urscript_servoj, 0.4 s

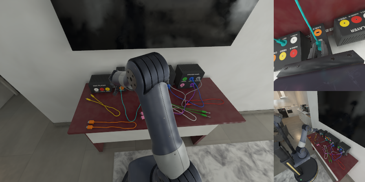R joints -25 42 80 -39 27 57, 649 206 120, 64 -2 -77, 3 100 0, 15. Torso joints 403. Base. Head -6 46. Camera 21 146 676, 69 -7 -72, -10 -100 0
servoj([-0.4376, 0.7350, 1.3890, -0.6795, 0.4696, 0.9949])
rq_move(221)
set_torso([0.403])
set_base([0.000, 0.000, 0.0000])
set_head([-0.0995, 0.7982])

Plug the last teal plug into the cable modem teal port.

servoj([-0.4281, 0.7576, 1.3518, -0.6718, 0.4714, 0.9754])
rq_move(255)
set_base([0.000, 0.000, -0.0003])
